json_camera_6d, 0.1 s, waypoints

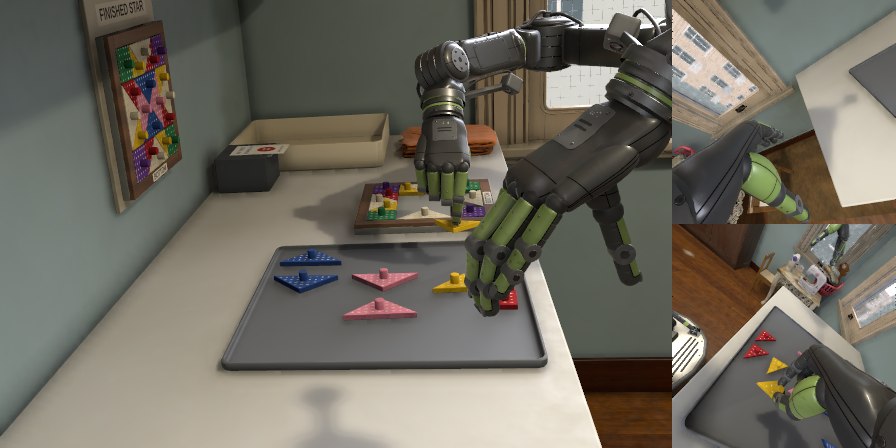R 174 -16 1140, 7 94 33, -13 34 -93, 1, tips 15 35 124, 16 58 125, 7 44 66, -10 41 59, -21 41 53. L 168 43 599, 8 94 33, 99 -11 8, 96, tips 15 12 123, 21 -106 124, 4 -106 125, -13 -107 122, -28 -104 102. Base. Camera 1223, -8 -94 -33
{"right": {"position": [0.174, -0.016, 1.140], "rotation": [0.989, -0.024, -0.147, -0.131, 0.336, -0.933], "gripper": 0.001, "thumb": [0.015, 0.035, 0.124], "index": [0.016, 0.058, 0.125], "middle": [0.007, 0.044, 0.066], "ring": [-0.010, 0.041, 0.059], "little": [-0.021, 0.041, 0.053]}, "left": {"position": [0.168, 0.043, 0.599], "rotation": [-0.114, -0.325, 0.939, 0.990, -0.111, 0.082], "gripper": 0.096, "thumb": [0.015, 0.012, 0.123], "index": [0.021, -0.106, 0.124], "middle": [0.004, -0.106, 0.125], "ring": [-0.013, -0.107, 0.122], "little": [-0.028, -0.104, 0.102]}, "base": [0.000, 0.000, 0.000]}

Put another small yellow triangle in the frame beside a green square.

{"right": {"position": [0.188, -0.046, 1.217], "rotation": [0.747, 0.165, -0.643, -0.660, 0.299, -0.690], "gripper": 0.001, "thumb": [0.015, 0.042, 0.122], "index": [0.017, 0.051, 0.123], "middle": [0.007, 0.044, 0.066], "ring": [-0.010, 0.041, 0.059], "little": [-0.021, 0.041, 0.053]}, "left": {"position": [0.168, 0.044, 0.599], "rotation": [-0.114, -0.324, 0.939, 0.990, -0.110, 0.083], "gripper": 0.096, "thumb": [0.015, 0.012, 0.123], "index": [0.021, -0.106, 0.124], "middle": [0.004, -0.106, 0.125], "ring": [-0.013, -0.107, 0.122], "little": [-0.028, -0.104, 0.102]}, "base": [0.000, 0.000, 0.001]}
